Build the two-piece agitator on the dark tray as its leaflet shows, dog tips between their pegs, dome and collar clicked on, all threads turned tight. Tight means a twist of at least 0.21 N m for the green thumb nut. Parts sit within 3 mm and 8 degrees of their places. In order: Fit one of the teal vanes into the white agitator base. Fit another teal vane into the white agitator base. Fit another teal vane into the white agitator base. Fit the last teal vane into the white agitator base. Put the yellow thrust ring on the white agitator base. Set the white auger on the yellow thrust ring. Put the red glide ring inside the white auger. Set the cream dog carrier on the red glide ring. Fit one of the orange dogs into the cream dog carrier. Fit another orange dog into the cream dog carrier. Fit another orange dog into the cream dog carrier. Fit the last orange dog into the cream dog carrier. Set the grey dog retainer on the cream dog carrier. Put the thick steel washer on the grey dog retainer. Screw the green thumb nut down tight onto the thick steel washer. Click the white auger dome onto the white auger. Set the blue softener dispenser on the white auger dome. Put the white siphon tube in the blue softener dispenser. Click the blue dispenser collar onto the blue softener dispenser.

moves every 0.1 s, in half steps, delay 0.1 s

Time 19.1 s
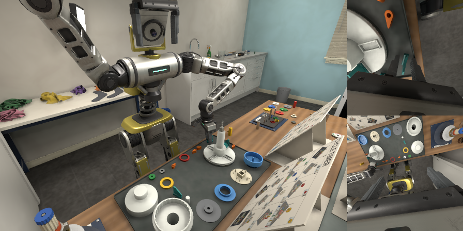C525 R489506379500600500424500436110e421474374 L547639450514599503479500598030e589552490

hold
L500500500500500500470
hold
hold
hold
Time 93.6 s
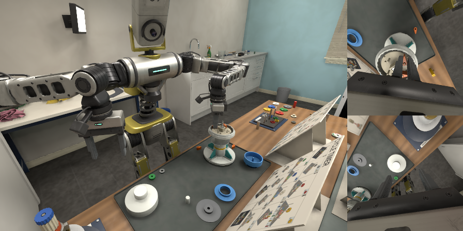C525 R451577347500600500401500487070e381532361 L547602425500600500513500599015e590546483

hold
hold
L500488500e502488500
L500468500e504478501
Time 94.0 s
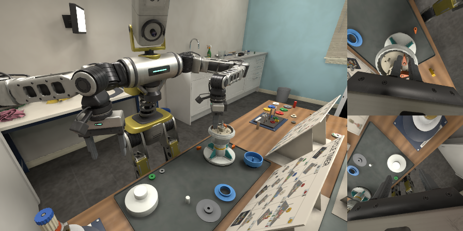C525 R451577347500600500401500487070e381532361 L547601425500600500513500599018e590546483

L495454503499498496512
L482450510498496490500
L465474518498492482500
L449516527498490474500
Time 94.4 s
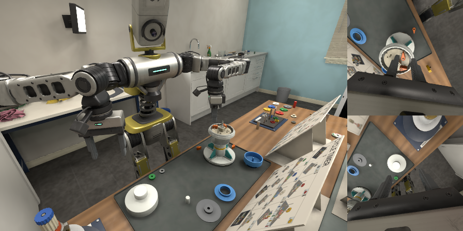C525 R451577347500600500401500487070e381532361 L544592426505600499511501599030e590541481

L445554530498490472500
L452578526499490476500e474532416
L465592520500492482500e472532428
L476598513499494488500e474548454
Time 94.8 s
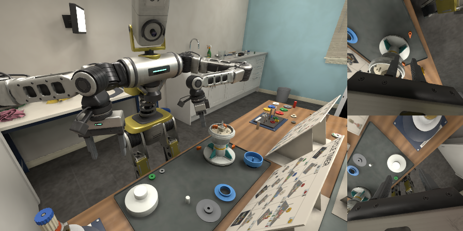C525 R451577347500600500401500487070e381532361 L534605432525597499504500600030e586546465

L485598507499496494500
L491596504
L495584503500500498500
L498564502
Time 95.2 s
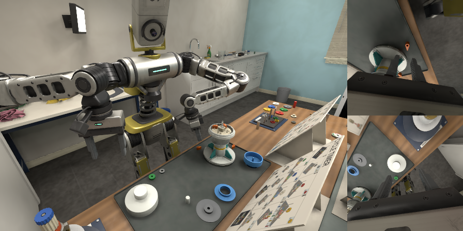C525 R451577347500600500401500487070e381532361 L531626433529596499501500600030e581557458

L500540500
L500518500
hold
hold
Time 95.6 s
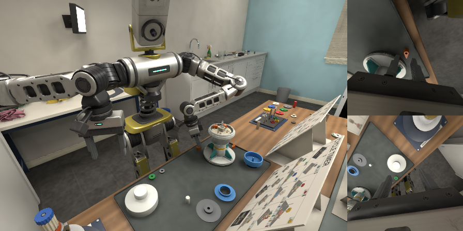C525 R451577347500600500401500487070e381532361 L531633434530595499502500600030e580562459

L502510502
L502522502500502502500
L502526502
L500522500
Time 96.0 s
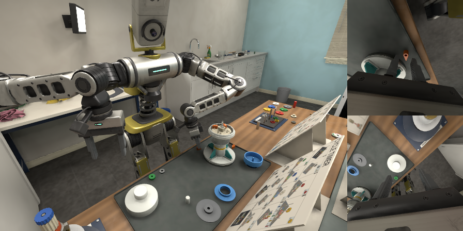C525 R451577347500600500401500487070e381532361 L531637434529596499503500600030e579563459

L500512500
L500504500
hold
hold
L500500500500500500470
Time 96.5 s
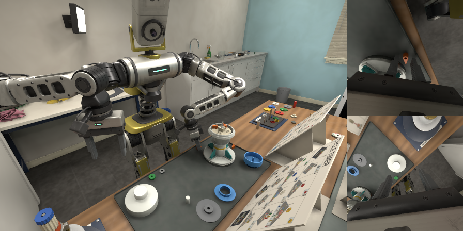C525 R451577347500600500401500487070e381532361 L531639434529596499503500600030e579564460

hold
hold
hold
L500496500
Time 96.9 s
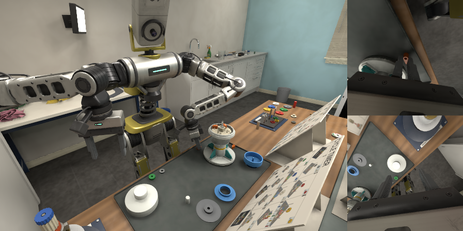C525 R451577347500600500401500487070e381532361 L531639434529596499503500600013e579564460

L500478500
L500454500
L502426498
L503406497
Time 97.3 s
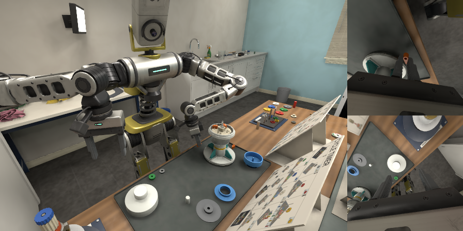C525 R451577347500600500401500487070e381532361 L531632434529596499503500600012e580562460

L507398494
L513396493
L518396488502502498500e518414496
L525396484502504498500e515398503
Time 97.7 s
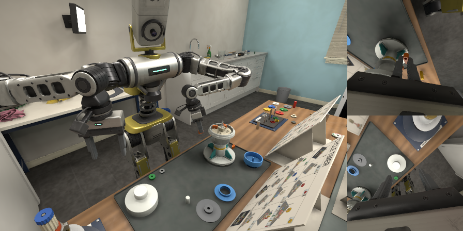C525 R451577347500600500401500487070e381532361 L533610432529596499503500600013e584550459

L534400476502504500500
L543406470500504500500
L555416462500506500500
L564430454500508500500
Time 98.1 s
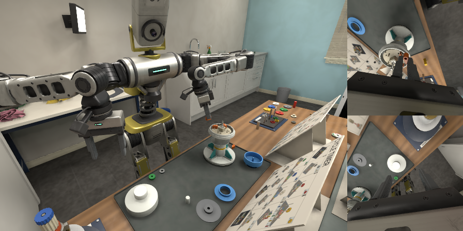C525 R451577347500600500401500487070e381532361 L541588427529596498507500600013e587532464

L575452447500508500500
L579478446500508498500
L563524458500508498500
L541564471
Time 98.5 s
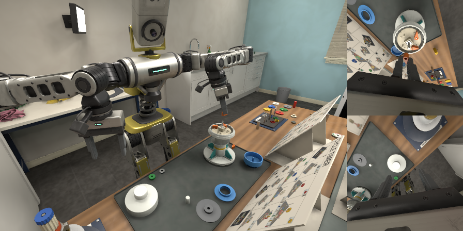C525 R451577347500600500401500487070e381532361 L557580416529596496512500599013e589527472

L519572486
L505556495
R500500500 L500532500
hold
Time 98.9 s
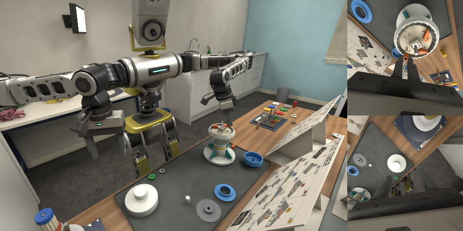C525 R451577347500600500401500487070e381532361 L561593413529596496514500599012e589534472

hold
hold
L498504500500506500500
L498510498500510500500
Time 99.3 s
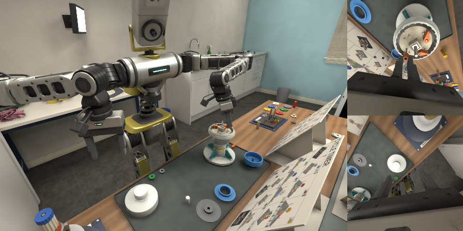C525 R451577347500600500401500487070e381532361 L561594413529596496514500599012e589534472

L500514500
L500514500
L500514500
L500516500e499500494
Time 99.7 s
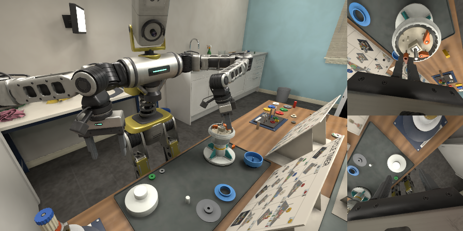C525 R451577347500600500401500487070e381532361 L560597413529596495518500598012e589536472

L500518500
L500518500
L498514500
hold
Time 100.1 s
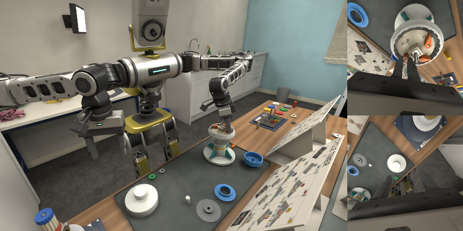C525 R451577347500600500401500487070e381532361 L560601413529596495518500598012e589536472

hold
L500502500500500500510
L500502500500500500506
L500496500
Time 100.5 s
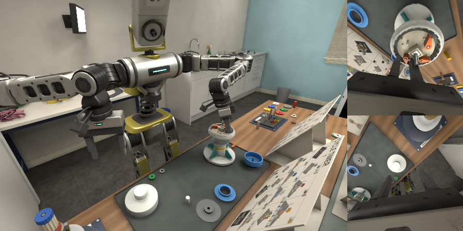C525 R451577347500600500401500487070e381532361 L560601413529596495518500598022e589537472

L500478500
L502460502500500500505
L508452509501496504500
L514454519502492508500
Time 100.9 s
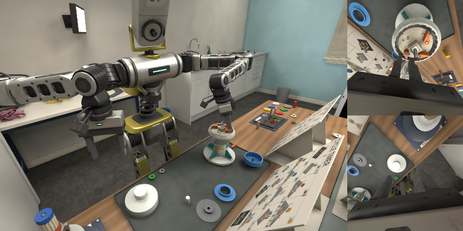C525 R451577347500600500401500487070e381532361 L561595414529596495518500598024e589535472

L528474535503484516500
L539498547503478522500
L539516549502476526500
L533524542500474527500
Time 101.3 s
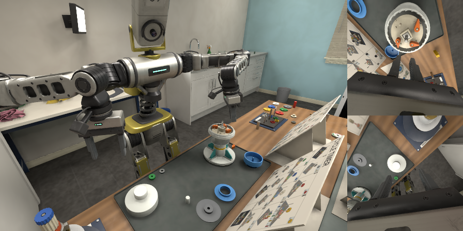C525 R451577347500600500401500487070e381532361 L567591422516599499505500600023e591533484

L528536535497474525500
L523546530497476525500
L517554523497476525500
L514558517495474526500
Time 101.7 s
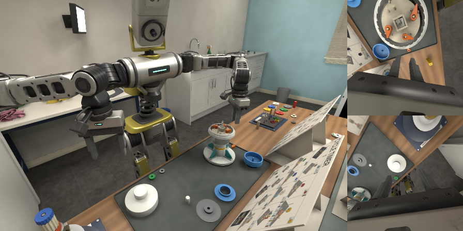C525 R451577347500600500401500487070e381532361 L573600429496600499486501599023e590537499

L509562514495474526500
L507566513495476526500
L508568510493476524500
L508568509490476522500
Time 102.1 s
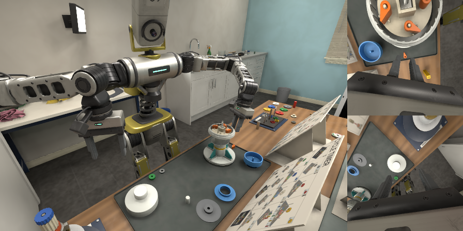C525 R451577347500600500401500487070e381532361 L575614432478597493467500594023e588542505

L508568509488476521500e493516516
L506566507490478519500
L505558503493486514500
L500548502497494507500
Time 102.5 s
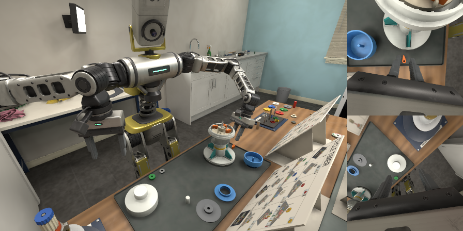C525 R451577347500600500401500487070e381532361 L576628434466592481452500588023e587546509

L500526500
L500508500
hold
hold
hold
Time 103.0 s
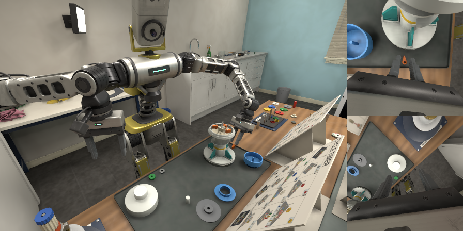C525 R451577347500600500401500487070e381532361 L576633434465591480451500587023e587549508

L500512502498500500500
L499524504
L499528504
L500522500
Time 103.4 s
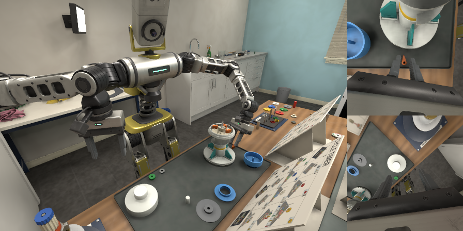C525 R451577347500600500401500487070e381532361 L576636434464591479451500587023e587550508

L500514500
hold
hold
L500500500500500500477
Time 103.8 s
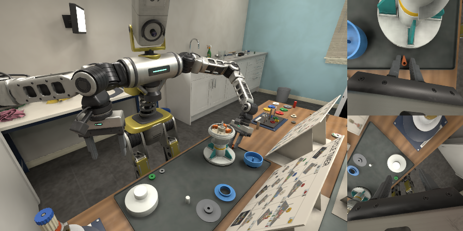C525 R451577347500600500401500487070e381532361 L576639434464591479451500587023e587551507

hold
L500500500
hold
L500496500
L500478500
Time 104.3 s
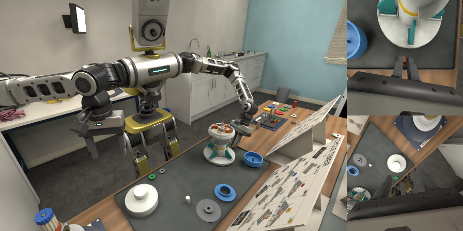C525 R451577347500600500401500487070e381532361 L576639434464591479451500587012e587551507

L500456500
L501436494500498500500
L501424484500494500500
L502420461500486500500
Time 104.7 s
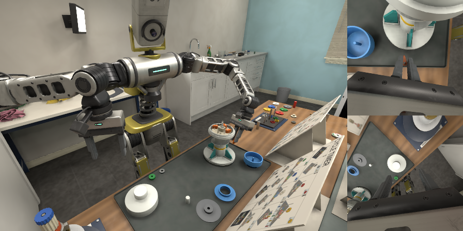C525 R451577347500600500401500487070e381532361 L576628433465591479449501586012e586548510

L503424438500478502500
L505436419500470502500e514486452
L505448409500466500500
L500452414500464500500
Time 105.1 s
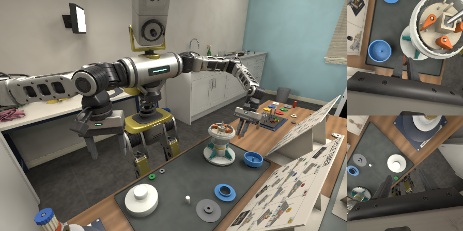C525 R451577347500600500401500487070e381532361 L577613419469591473434500575012e588545505

L490454426498464500500
L478454445498464498500
L464454465500464500500
L450454486500464500500
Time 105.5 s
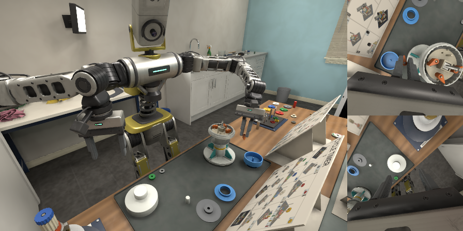C525 R451577347500600500401500487070e381532361 L574603405478591465417501555012e590542495

L438454505500464500500
L427454522500462502500
L421456533500462502500
L424468535500466502500e502480502
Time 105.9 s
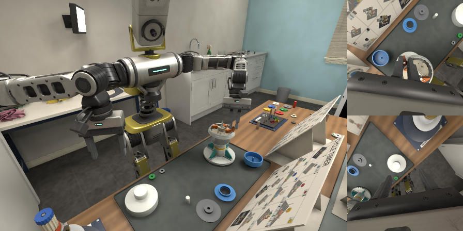C525 R451577347500600500401500487070e381532361 L560593407488591461405501530012e590539496

L433484531500470502500
L459510519500482502500
L483530508
L497528503
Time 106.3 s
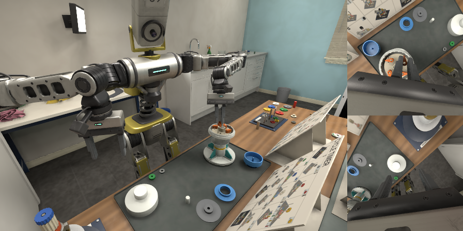C525 R451577347500600500401500487070e381532361 L548590412495591459401501514012e590536495

hold
hold
hold
L502506500
L502514500
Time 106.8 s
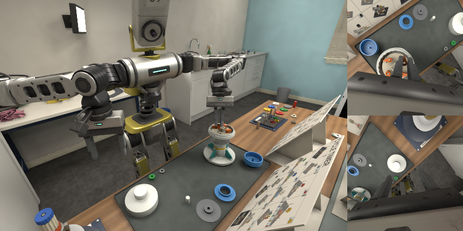C525 R451577347500600500401500487070e381532361 L548594412494591459401500514012e590538495

L500516500502500500500
L500514500
L500512500
L500514500
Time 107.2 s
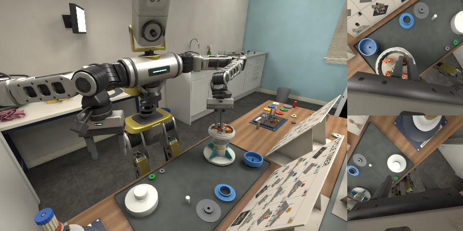C525 R451577347500600500401500487070e381532361 L548597412495591460401500513012e590539494

L500516500
L500516500
L500510500
hold
